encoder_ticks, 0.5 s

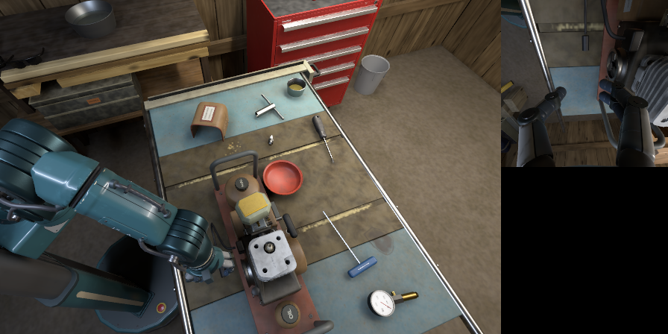R joints 82 1 30 99 -5 44 -36, 113 -510 167, -4 -12 -99, 73 -68 6, 43, tips 0 -32 123, 10 26 123, -10 26 123. Torso joints 837. Camera 63 -629 797, 46 22 -86, 43 -90 0
2979,2059,2392,3178,1994,2545,1636,43,0,-32,123,10,26,123,-10,26,123,837

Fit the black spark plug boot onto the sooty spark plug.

3005,2069,2510,3189,2048,2434,1586,33,0,-24,122,10,24,123,-10,24,123,837
